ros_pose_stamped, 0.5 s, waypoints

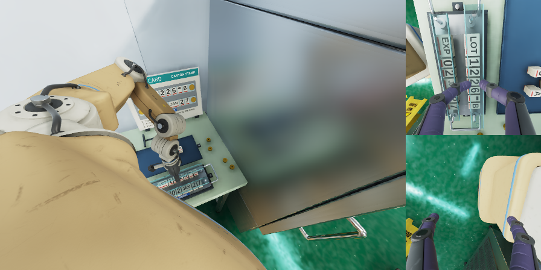R -3 -303 597, 0 0 -100, 0 100 0, 126, tips 0 -74 146, 0 74 147. L 172 312 926, 1 0 -100, 42 91 0, 14, tips 0 19 143, 0 -12 143. Base. Head 43 50. Camera 69 53 1519, 46 44 -77, 68 -73 0
right_pose: {position: {x: -0.0029, y: -0.3035, z: 0.5965}, orientation: {x: 0.000, y: -1.000, z: 0.001, w: 0.001}}
right_gripper: {position: 0.1261}
right_thumb: {thumb_x: 0.0000, thumb_y: -0.0745, thumb_z: 0.1461}
right_index: {index_x: 0.0000, index_y: 0.0737, index_z: 0.1467}
left_pose: {position: {x: 0.1718, y: 0.3124, z: 0.9265}, orientation: {x: 0.214, y: 0.977, z: 0.001, w: 0.003}}
left_gripper: {position: 0.0141}
left_thumb: {thumb_x: 0.0000, thumb_y: 0.0191, thumb_z: 0.1435}
left_index: {index_x: 0.0000, index_y: -0.0116, index_z: 0.1431}
base: {forward: 0.0000, left: 0.0000, turn_left: 0.000}
head: {pan: 0.754, tilt: 0.880}

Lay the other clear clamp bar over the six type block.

right_pose: {position: {x: -0.0030, y: -0.3033, z: 0.5966}, orientation: {x: 0.000, y: -1.000, z: 0.001, w: 0.001}}
right_thumb: {thumb_x: 0.0000, thumb_y: -0.0744, thumb_z: 0.1461}
right_index: {index_x: 0.0000, index_y: 0.0736, index_z: 0.1468}
left_pose: {position: {x: 0.1702, y: 0.3094, z: 0.9281}, orientation: {x: 0.219, y: 0.976, z: 0.008, w: 0.003}}
left_gripper: {position: 0.0000}
left_thumb: {thumb_x: 0.0000, thumb_y: 0.0013, thumb_z: 0.1357}
left_index: {index_x: 0.0000, index_y: 0.0129, index_z: 0.1291}
base: {forward: 0.0001, left: 0.0000, turn_left: 0.000}
